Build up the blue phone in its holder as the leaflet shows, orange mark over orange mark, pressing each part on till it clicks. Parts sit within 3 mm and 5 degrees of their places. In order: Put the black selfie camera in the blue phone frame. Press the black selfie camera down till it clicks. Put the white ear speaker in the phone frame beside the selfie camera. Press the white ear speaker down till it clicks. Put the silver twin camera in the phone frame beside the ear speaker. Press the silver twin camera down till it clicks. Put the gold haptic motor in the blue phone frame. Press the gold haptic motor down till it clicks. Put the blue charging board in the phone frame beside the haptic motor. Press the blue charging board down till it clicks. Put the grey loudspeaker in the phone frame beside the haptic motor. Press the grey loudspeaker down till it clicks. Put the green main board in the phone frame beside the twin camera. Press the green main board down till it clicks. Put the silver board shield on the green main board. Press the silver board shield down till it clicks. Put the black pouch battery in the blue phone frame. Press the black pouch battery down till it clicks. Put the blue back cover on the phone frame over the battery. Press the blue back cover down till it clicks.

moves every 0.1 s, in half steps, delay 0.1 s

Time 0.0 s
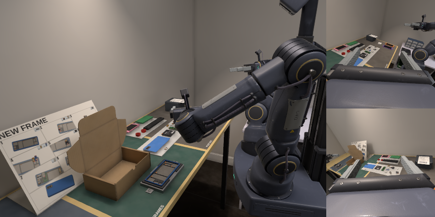C519 R599554568400507494495517598110e662530496 L522569451512507599599490489110e578520382

hold
R500494500 L500494500
R500482500e500484500 L500482500e500484500
R500468500e500466500 L500468500e498466501
R500456500e500458500 L500456500e500458500
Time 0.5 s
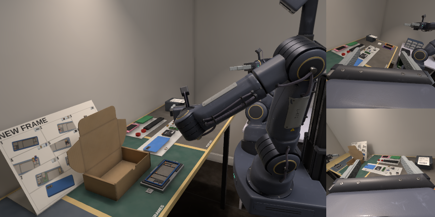C519 R599549568400507494495517598110e662526496 L522564451512507599599490489110e579517382

R500450500e499458498 L500450500e506458499
R500450500e499458498 L499450498e506458499
R502458499e500460500 L500458500e500460500
R500460500e500460500 L500462500e498460501
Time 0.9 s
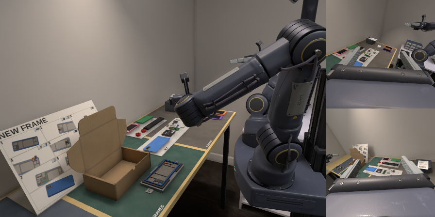C519 R599540568400507494495517598110e662517496 L522555451512507599599490489110e579508382

R500460500e500460500 L500460500e500460500
R500462500e500460500 L502460499e500460500
R500464500e500460500 L500462500e498460501
R500468500e502460504 L500470500e494460501
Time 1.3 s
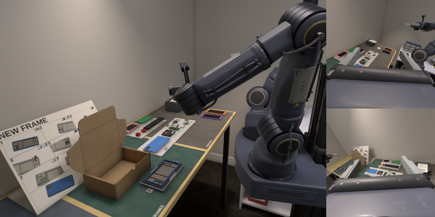C519 R599531568400507494495517598110e661508496 L522545451512507599599490489110e579499382

R500484500e502472504 L500484500e491472500
hold
hold
hold
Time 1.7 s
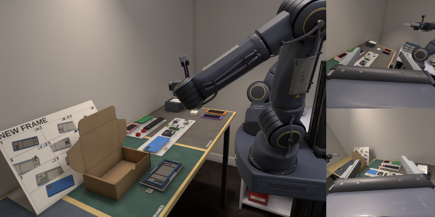C519 R598530568400507494495517598110e662505496 L522544451512507599599490489110e578495382

hold
L496492482500494500500
L491484460500484500500
L487476437500476500500
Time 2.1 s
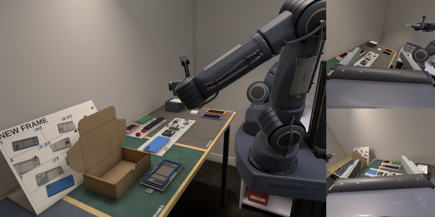C519 R598530568400507494495517598110e662505496 L521543447506507600599490494110e582495382

R502498499 L482470422500470500500
L478466415500468500500
L478468415500468500500
L479468417500468500500
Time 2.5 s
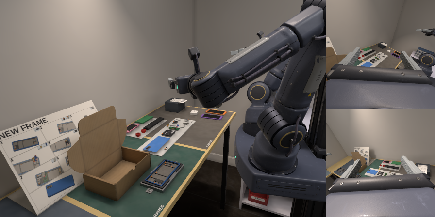C519 R599529568400507494495517598110e662505496 L517536429483507598598490518110e594494383

L479468417500468500500
L478466415500466500500
L478470419500468500500
L483474433500474500500
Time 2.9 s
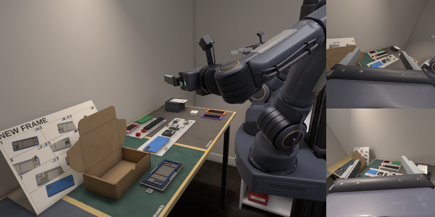C519 R599529568400507494495517598110e662505496 L512529410459507591590490542110e602494386

L489482454500482500500
L492490475
hold
hold
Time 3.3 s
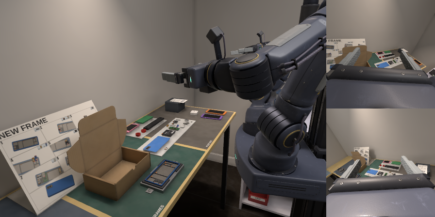C519 R599529568400507494495517598110e662505496 L511526404452507587587490549110e603494387

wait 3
R498500501
R494502501501498497500
R488506503503496492500
R478510506505496487500
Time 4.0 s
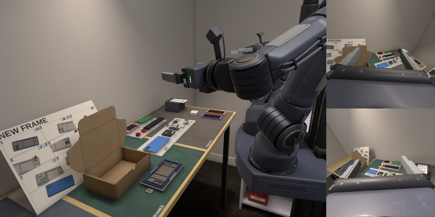C519 R598530568401509493495516599110e661504497 L511526404452507587587490549110e603494387

R470516508506494479500e474482519
R463520511506490475500e465476528
R457526512507488472500e461476535
R452532515509484469500e457476539
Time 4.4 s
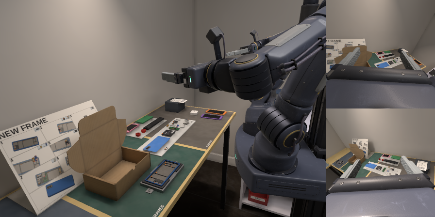C519 R591534570404525488491513599110e654500503 L511526404452507587587490549110e603494387

R445540516510482466500e449476547
R440546518512478465500e443476552
R437552517513476463500e440480558
R435558516513472463500e436486565
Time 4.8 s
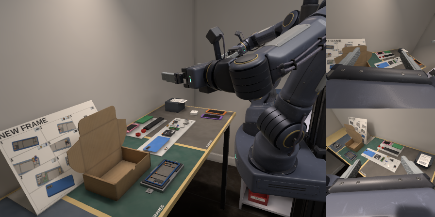C519 R579543573416550477479509597110e642495514 L511526404452507587587490549110e603494387

R431566518512470465500e430492572
R430570516511468468500e430498574
R428576513512464470500e427506578
R427578511510462475500
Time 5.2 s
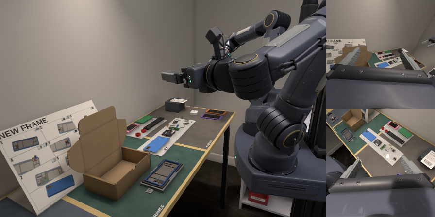C519 R563558577440572465458509590110e626494531 L511526404452507587587490549110e603494387

R426584507507462479500
R428582502507464483500e435532581
R426586498505462488500e438542584
R429582497504464494500e443550579
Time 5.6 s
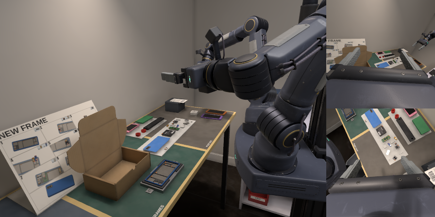C519 R547576578464582455435512575110e611501549 L510527404452507587587490549110e603494387

R429582490501466497500e446558576
R433576486499470503500e454562569
R435572485498474505500e458566565
R438566483498476510500e464568558
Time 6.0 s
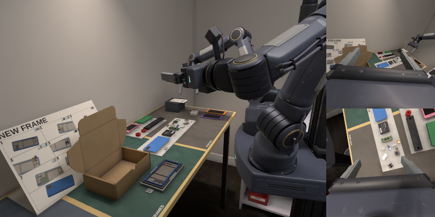C519 R529596576478582447417513554110e600515565 L510527404452508587587490549110e603494387

R444558481496480511500e469566551
R449550483495484512500e475566545
R452546483495488513500e480564541
R459540484495492513500e485558534
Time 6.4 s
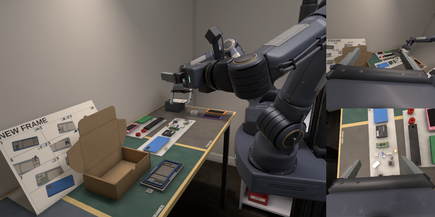C519 R518607573479578442410508543110e594530576 L510527404452508587587490549110e603494387

R465530488496494511500e488550526
R471526490495494509500e490546520
R478520491495496509500e493540517
R484514494497498508500e495528512
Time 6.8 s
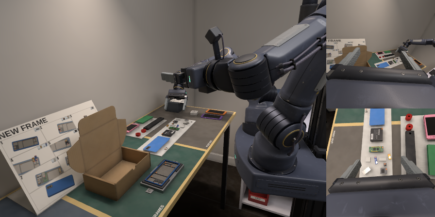C519 R511614570476574438408502538110e591540580 L510527404452508587587490549110e603494387

R489508496e497518508
hold
R501500497
hold
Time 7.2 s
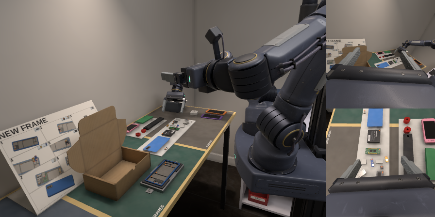C519 R508616570474573437407500538110e591542581 L510527404452507587587490549110e603494387

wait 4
R504496498
hold
R502498499
hold
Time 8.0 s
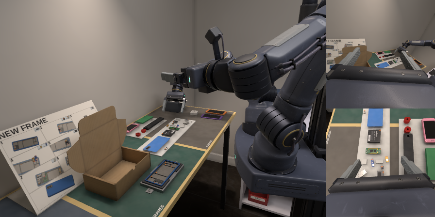C519 R509616570474573437407500538110e591542581 L510527404452508587587490549110e603494387

hold
R501510497500500500460
R501526497500498500460
R501542497500498500460
R501550497501500502460
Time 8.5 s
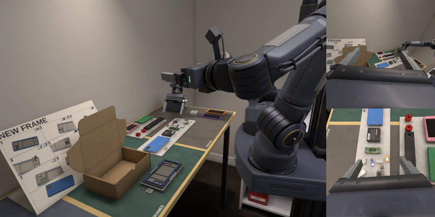C519 R508621569475573437407500537087e590545582 L510527404452508587587490549110e603494387

R500544496499500503460
R501530497498500501460
R500516500500500500460
R502508499502500499468
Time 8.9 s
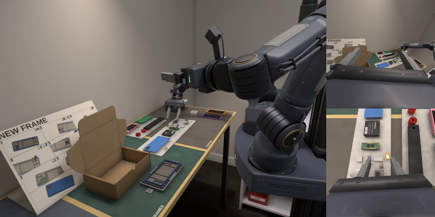C519 R508629569475573436407500537039e589550583 L510527404452508587587490549110e603494387

hold
R501498497500500500500
R501498497
hold
R502500499
R502508499
